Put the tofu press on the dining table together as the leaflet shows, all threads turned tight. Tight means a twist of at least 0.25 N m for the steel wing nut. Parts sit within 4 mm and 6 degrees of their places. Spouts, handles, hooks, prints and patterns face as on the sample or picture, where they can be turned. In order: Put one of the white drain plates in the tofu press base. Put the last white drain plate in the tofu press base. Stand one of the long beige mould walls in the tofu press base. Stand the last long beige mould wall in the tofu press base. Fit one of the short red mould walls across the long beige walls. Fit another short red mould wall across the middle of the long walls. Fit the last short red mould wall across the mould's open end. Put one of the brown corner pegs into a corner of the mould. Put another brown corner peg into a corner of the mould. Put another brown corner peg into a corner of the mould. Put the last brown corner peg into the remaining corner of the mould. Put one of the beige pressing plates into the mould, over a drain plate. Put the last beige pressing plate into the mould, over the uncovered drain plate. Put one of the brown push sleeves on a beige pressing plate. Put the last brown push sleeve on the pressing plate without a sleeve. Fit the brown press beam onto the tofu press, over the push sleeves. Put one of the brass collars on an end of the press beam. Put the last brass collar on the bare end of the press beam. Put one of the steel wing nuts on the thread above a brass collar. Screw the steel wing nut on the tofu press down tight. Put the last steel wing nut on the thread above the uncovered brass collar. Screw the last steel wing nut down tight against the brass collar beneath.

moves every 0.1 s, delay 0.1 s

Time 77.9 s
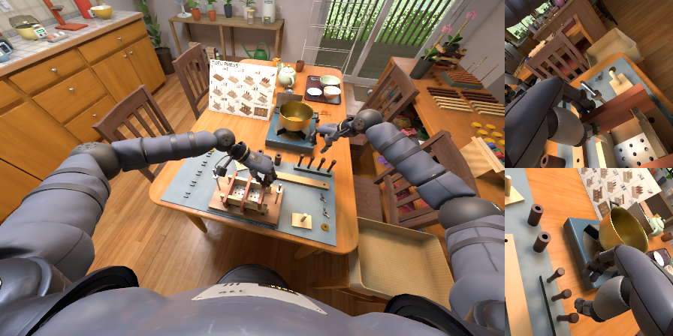C555 R570633371500600500449500586034t515522625i524571625m506571626r490540566l479539559e614590278 L512638330520598495405521522007t515465625i524443626m507443625r490458556l478458551e410582307

L500500500
hold
hold
L501501500500500502500
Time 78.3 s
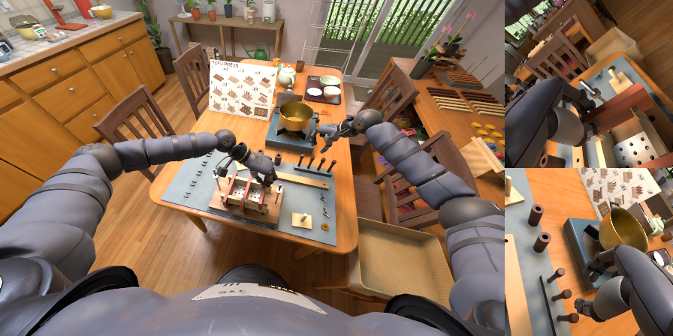C555 R570633371500600500449500586034t515522625i524571625m506571626r490540566l479539559e614590278 L512639330520598495405521522007t516465625i524443626m507443625r490457556l478458551e410582307

L501502501500501504500
L502503501500501505500
L502503501500500505500
L501504500500500503500
